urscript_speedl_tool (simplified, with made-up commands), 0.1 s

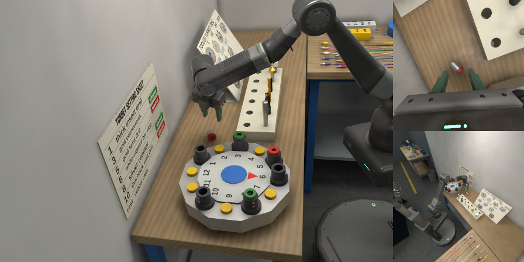R -47 783 1123, 3 98 22, 85 9 -51, 48. Base. Camera 895, -8 60 80, 99 13 0

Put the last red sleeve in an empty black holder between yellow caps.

speedl(in_tool([-0.018, -0.007, 0.018, 0.18, 0.12, -0.64]), a=5)
rq_move(126)
set_base([0.000, 0.000, 0.00])
